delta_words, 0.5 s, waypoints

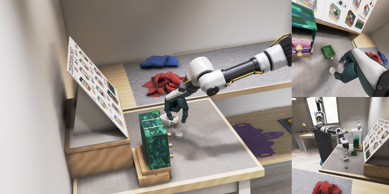R 37 691 1374, 0 100 -1, -82 0 57, 21, tips 15 22 124, 15 72 125, 6 43 74, -10 40 66, -21 39 60. Base. Camera 772, -5 40 92, 99 11 0

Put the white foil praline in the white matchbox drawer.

R down 2 away 4 tipaway 1 ccw 1 open 1t500500500i500500500m500500500r500500500l500500500 B500500500
